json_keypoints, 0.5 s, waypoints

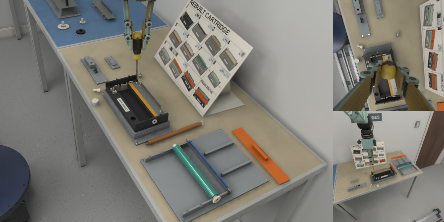R 669 -316 224, 0 0 -100, 94 -34 0, 30. Base. Camera 197 -1220 818, 43 62 -66, 86 -50 8
{"arm": {"points": [668.4, -315.3, 343.7, 644.8, -307.1, 223.6, 692.3, -324.3, 223.7]}, "base": [0.0, 0.0, 0.000]}

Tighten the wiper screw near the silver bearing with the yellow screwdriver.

{"arm": {"points": [671.4, -314.6, 339.6, 662.7, -296.2, 219.6, 679.3, -334.0, 219.6]}, "base": [0.0, 0.1, 0.000]}
